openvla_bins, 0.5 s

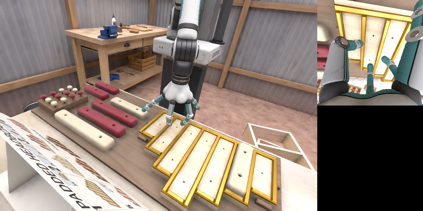R 59 44 628, -8 84 54, 18 54 -82, 66, tips 0 -41 146, 112 -37 129, 24 33 147, -24 33 147, -113 -37 129. Base. Camera 474, 9 -84 -54

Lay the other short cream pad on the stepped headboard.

51 91 172 121 189 167 106 128 128 128 128 128 128 128 128 128 128 128 128 128 128 128 128 128 128
